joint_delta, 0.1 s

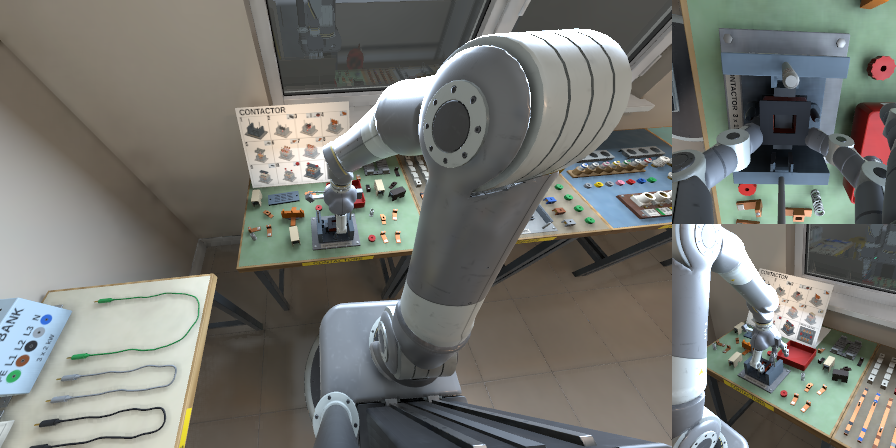R joints 0 11 17 127 -16 49 4, 455 116 66, 1 2 -100, 100 4 2, 39, tips 0 -32 175, 30 98 175, 0 30 177, -30 95 177. Torso joints 646. Base. Head -3 56. Camera 11 152 703, 56 -3 -83, -6 -100 0

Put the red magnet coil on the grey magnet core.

R499504499502501491504485t500527490i500500500m500459482r500500500 B500500500
